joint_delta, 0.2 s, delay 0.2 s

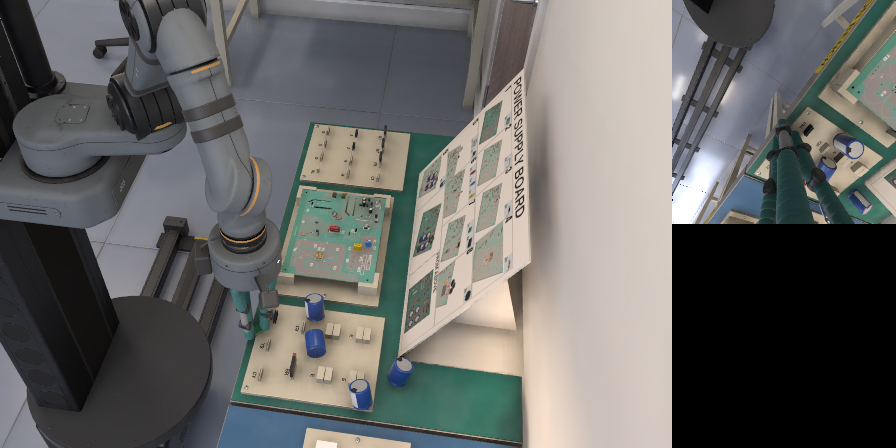R joints -11 59 26 120 -12 38 138, 426 -214 821, -1 -3 -100, 23 97 -3, 18. Torso joints 670. Base. Camera 655 -861 1775, -10 67 -73, 99 15 0

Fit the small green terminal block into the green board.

R502497491498497514496498 B500500500
